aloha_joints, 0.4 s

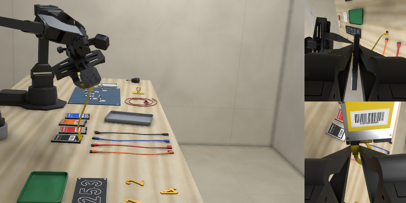R joints 45 -1 101 30 54 93, 317 -97 221, 5 62 -79, 86 37 35, 13. L joints 59 6 93 36 35 37, 280 -24 260, 10 -81 -58, 6 59 -81, 6. Camera 478 -1294 468, 5 97 -23, 100 -3 6
[1.025, 0.097, 1.616, 0.628, 0.616, 0.651, 0.10, 0.786, -0.022, 1.756, 0.521, 0.935, 1.627, 0.20]

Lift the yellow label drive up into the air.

[1.039, 0.091, 1.610, 0.626, 0.627, 0.658, 0.00, 0.708, -0.022, 1.770, 0.491, 0.939, 1.627, 0.05]
